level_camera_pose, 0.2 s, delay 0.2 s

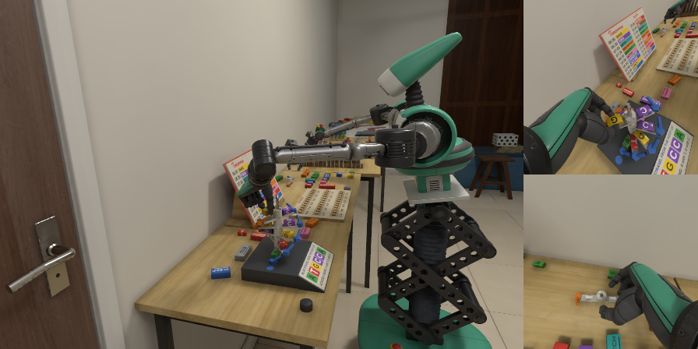R 160 434 1788, -23 90 -38, -85 0 53, 25, tips 15 19 124, 15 74 125, 7 43 74, -10 40 66, -21 39 60. L 0 329 882, 28 93 22, 61 1 -79, 6, tips 16 -32 124, 16 -60 125, 7 -46 63, -10 -43 56, -22 -42 51. Base. Camera 519, -1 25 97, 100 4 0
R540609697477590462415500553025t500500500i500500500m500500500r500500500l500500500 L500582471528593522561501421006t500500500i500500500m500500500r500500500l500500500 B500500500

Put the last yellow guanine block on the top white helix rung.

Ri500499500 L500584471528593523561501421000t501489497i502510497r500501500
